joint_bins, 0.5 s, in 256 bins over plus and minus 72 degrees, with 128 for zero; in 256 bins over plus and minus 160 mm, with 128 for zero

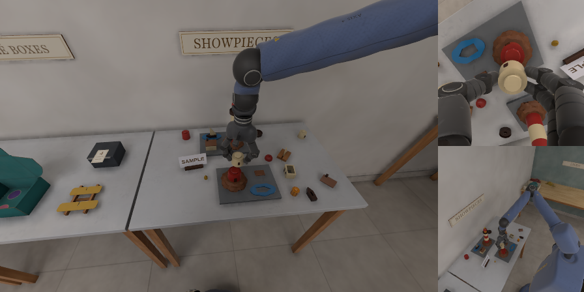R joints 116 26 -113 124 -68 13 117, 607 -54 143, 0 0 -100, 37 93 0, 41, tips 0 -31 176, 15 32 178, -15 31 178. Torso joints 631. Base. Camera 139 0 651, 72 4 -69, 5 -100 0

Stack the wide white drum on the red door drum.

127 127 129 131 128 126 133 44 128 128 128 128 128 128 128 128 128 128 128 128 128
